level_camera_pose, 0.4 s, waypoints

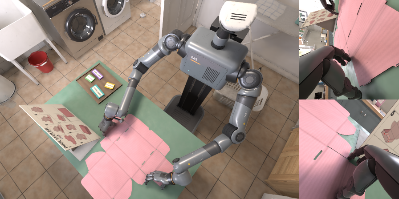R -288 1105 290, 6 100 6, -71 9 -70, 59, tips 17 -4 124, 28 98 124, 6 44 75, -13 40 67. L 27 1105 -45, -32 79 -52, 87 3 -49, 80, tips 17 2 124, 28 -95 124, 6 -95 125, -17 -96 121. Base. Camera 1124, -1 91 42, 100 1 0
R428776323506600506429509430059t500500500i500500500m500500500r500500500 L507776239468579448587503451080t500500500i500500500m500500500r500500500 B500500500

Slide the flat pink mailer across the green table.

R437777333507600507429510430057i500495501 L516777249469580448587502451080r500499500
